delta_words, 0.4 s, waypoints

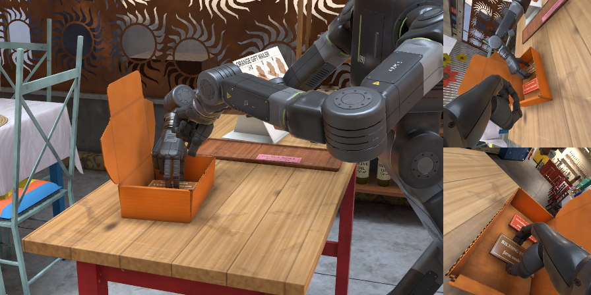R -116 543 1474, 0 100 -1, -19 -1 -98, 50, tips 16 10 124, 24 75 125, 6 75 126, -10 43 56, -22 41 51. L -71 400 1258, -35 94 3, 16 9 -98, 0, tips 16 -41 106, 20 -50 107, 6 -45 63, -10 -43 56, -22 -42 51. Base. Camera 574, 0 29 96, 100 0 0

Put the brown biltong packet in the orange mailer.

R right 0 open 5t500498500i500503500m500503500r500500500l501500500 L right 0 tipaway 0t504483489i503515488m500501501r500500500l501501501 B500500500
